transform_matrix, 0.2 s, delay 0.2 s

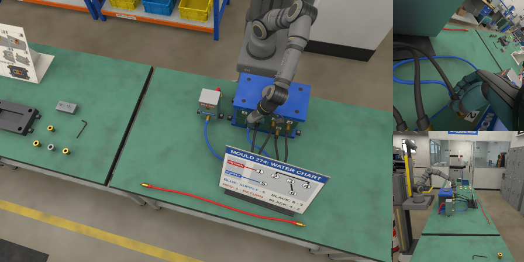R 512 58 130, -6 25 -97, 35 -90 -26, 22, tips 13 22 105, 18 56 105, 3 57 105. Base. Camera 1067 21 1268, -37 -17 -91, -27 96 -7
matrix: 0.935 0.351 -0.060 0.512 0.354 -0.900 0.254 0.058 0.035 -0.259 -0.965 0.130; gripper: 0.022; thumb: 0.013 0.022 0.105; index: 0.018 0.056 0.105; middle: 0.003 0.057 0.105
base: 0.000 0.000 0.000

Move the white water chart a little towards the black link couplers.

matrix: 0.901 0.431 -0.040 0.522 0.429 -0.877 0.216 0.047 0.058 -0.212 -0.975 0.184; gripper: 0.034; thumb: 0.013 0.017 0.105; index: 0.018 0.062 0.105; middle: 0.003 0.063 0.105
